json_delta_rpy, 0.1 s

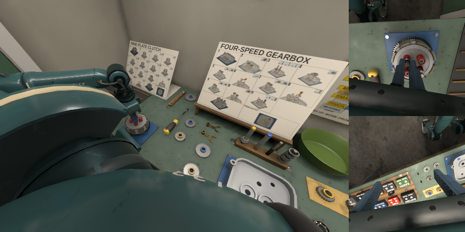R 190 -453 352, 0 0 -100, 0 100 0, 110. L 216 432 98, 0 0 -100, 10 99 0, 10. Base. Head 44 46. Camera 87 56 488, 50 48 -72, 69 -72 0

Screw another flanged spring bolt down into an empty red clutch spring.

{"left": {"rotation": {"roll": 0.0, "pitch": 0.0, "yaw": -0.3}, "grip": 0.23}}
